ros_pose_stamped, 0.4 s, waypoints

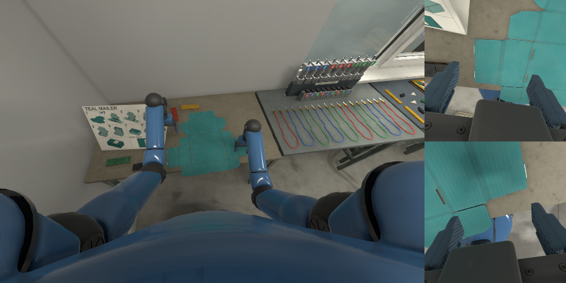R 505 -229 92, 0 0 -100, 0 -100 0, 94. L 600 218 193, 0 0 -100, 0 -100 0, 94. Base. Camera 100 -5 858, 53 -4 -85, -7 -100 0
right_pose: {position: {x: 0.5051, y: -0.2290, z: 0.0924}, orientation: {x: -1.000, y: 0.000, z: 0.001, w: 0.000}}
right_gripper: {position: 0.0940}
left_pose: {position: {x: 0.6004, y: 0.2179, z: 0.1933}, orientation: {x: -1.000, y: 0.000, z: 0.001, w: 0.000}}
left_gripper: {position: 0.0940}
base: {forward: 0.0000, left: 0.0000, turn_left: 0.000}

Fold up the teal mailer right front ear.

right_pose: {position: {x: 0.5044, y: -0.2288, z: 0.0928}, orientation: {x: -1.000, y: 0.000, z: 0.000, w: 0.000}}
left_pose: {position: {x: 0.5996, y: 0.2181, z: 0.1937}, orientation: {x: -1.000, y: 0.000, z: 0.000, w: 0.000}}
base: {forward: 0.0487, left: -0.0230, turn_left: 0.043}
